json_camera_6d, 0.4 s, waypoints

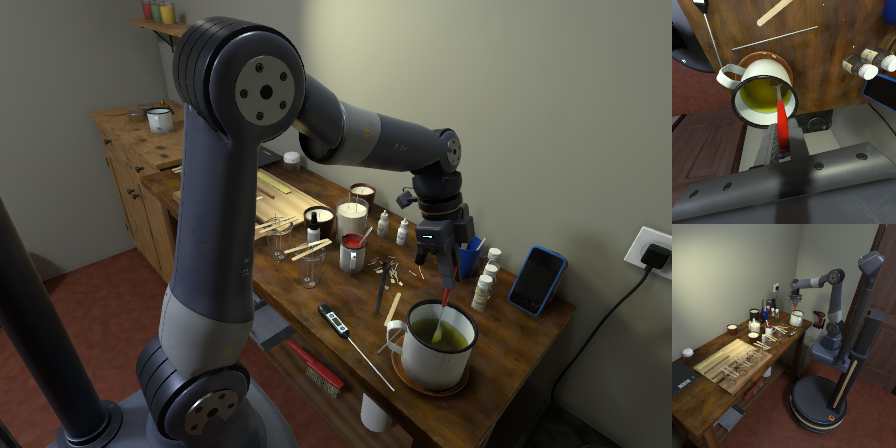R 202 94 659, 23 91 33, 61 -40 68, 15. Base. Camera 618, 4 -84 -54
{"arm": {"position": [0.202, 0.094, 0.659], "rotation": [-0.757, -0.042, 0.652, 0.610, -0.403, 0.682], "gripper": 0.015}, "base": [0.000, 0.000, 0.000]}

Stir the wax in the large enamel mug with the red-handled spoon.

{"arm": {"position": [0.173, 0.121, 0.615], "rotation": [-0.758, -0.047, 0.651, 0.610, -0.404, 0.681], "gripper": 0.008}, "base": [0.000, 0.000, 0.000]}
